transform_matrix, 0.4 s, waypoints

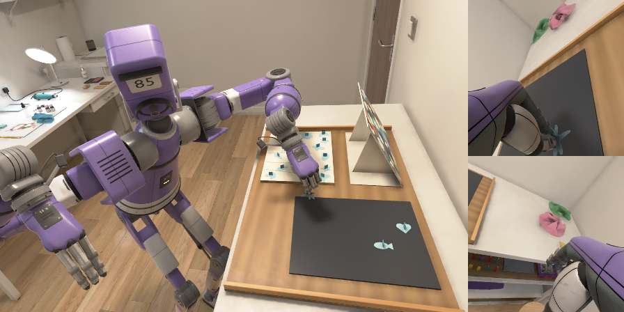R 316 -367 1117, 0 0 -100, 100 0 0, 96, tips 15 -12 123, 21 106 124, 4 106 125, -13 107 122. L 482 208 960, 22 15 -96, -83 54 -10, 0, tips 15 -39 124, 17 -50 125, 6 -44 66, -10 -42 58. Camera 849 -427 1587, -61 57 -55, 74 66 -13
right matrix: 0.000 1.000 0.001 0.316 1.000 0.000 0.002 -0.367 0.002 0.001 -1.000 1.117; gripper: 0.096; thumb: 0.015 -0.012 0.123; index: 0.021 0.106 0.124; middle: 0.004 0.106 0.125; ring: -0.013 0.107 0.122
left matrix: -0.508 -0.834 0.218 0.482 -0.826 0.543 0.154 0.208 -0.246 -0.102 -0.964 0.960; gripper: 0.000; thumb: 0.015 -0.039 0.124; index: 0.017 -0.050 0.125; middle: 0.006 -0.044 0.066; ring: -0.010 -0.042 0.058

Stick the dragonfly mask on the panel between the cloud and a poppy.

right matrix: 0.000 1.000 0.001 0.316 1.000 0.000 0.000 -0.367 0.000 0.001 -1.000 1.117
left matrix: -0.811 -0.525 0.257 0.440 -0.533 0.845 0.045 0.273 -0.241 -0.100 -0.965 0.961; thumb: 0.016 -0.045 0.122; index: 0.018 -0.045 0.123; middle: 0.006 -0.045 0.066
